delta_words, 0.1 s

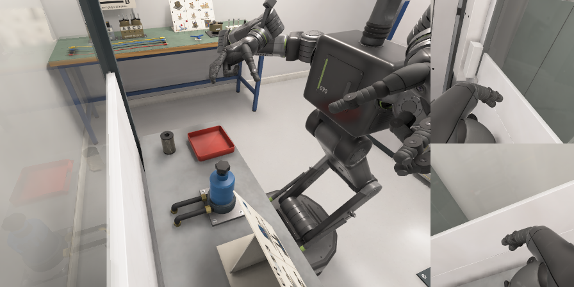R 54 285 594, -3 52 -86, -100 1 4, 96, tips 15 -12 123, 23 106 124, 6 106 125, -10 40 67, -21 38 62. L 186 173 222, -83 52 -20, -19 9 98, 96, tips 15 12 123, 23 -106 124, 6 -106 125, -10 -40 66, -21 -39 60. Base. Camera 709, 0 66 75, 100 0 0

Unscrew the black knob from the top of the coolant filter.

R right 0t500500500i500500500m500500500r500500499l501500498 L right 3 down 3 near 4 tipright 1t500500500i500500500m500500500r501500501l500500500 B500500500
